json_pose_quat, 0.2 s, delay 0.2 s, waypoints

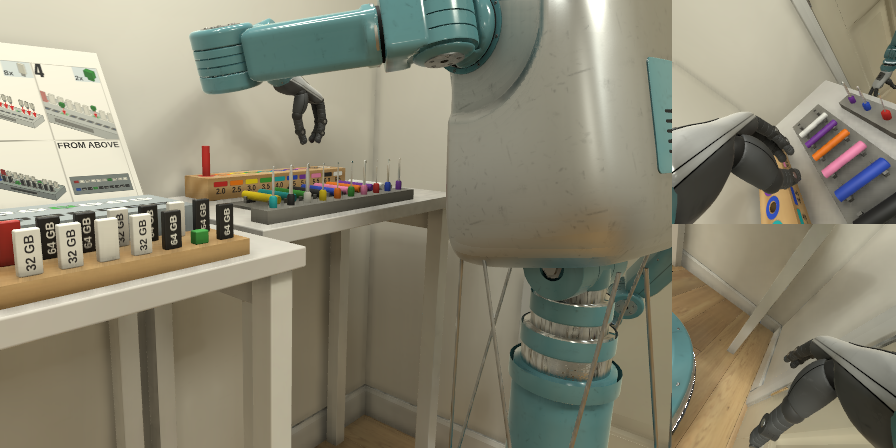R 151 -290 422, 1 0 -100, 100 1 1, 96, tips 15 -12 123, 21 106 124, 4 106 125. L 534 161 927, 2 -9 -100, -23 97 -9, 20, tips 15 -29 124, 24 -65 126, 6 -65 125. Base. Camera -417 802 962, 78 -59 -19, -60 -80 2
{"right": {"position": [0.151, -0.290, 0.422], "rotation": [0.002, 0.704, 0.710, 0.002], "gripper": 0.096, "thumb": [0.015, -0.012, 0.123], "index": [0.021, 0.106, 0.124], "middle": [0.004, 0.106, 0.125]}, "left": {"position": [0.534, 0.161, 0.927], "rotation": [0.007, -0.119, 0.992, -0.046], "gripper": 0.020, "thumb": [0.015, -0.029, 0.124], "index": [0.024, -0.065, 0.126], "middle": [0.006, -0.065, 0.125]}, "base": [0.000, 0.000, 0.000]}

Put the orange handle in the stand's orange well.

{"right": {"position": [0.150, -0.290, 0.423], "rotation": [0.000, 0.707, 0.707, 0.000]}, "left": {"position": [0.523, 0.121, 0.911], "rotation": [-0.071, -0.109, 0.989, -0.069], "middle": [0.005, -0.064, 0.125]}, "base": [0.000, 0.001, 0.000]}
